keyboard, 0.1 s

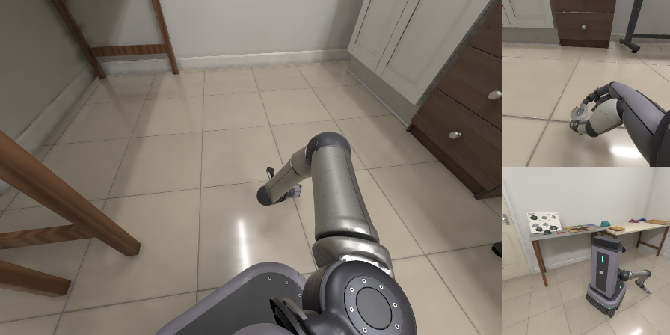R 170 679 479, 12 68 72, 99 -1 -15, 22, tips 12 16 104, 13 63 105, 5 37 58, -8 34 52. Base. Camera 735, 0 76 65, 100 0 0

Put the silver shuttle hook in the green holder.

> a8 r22 k2 q4 x15
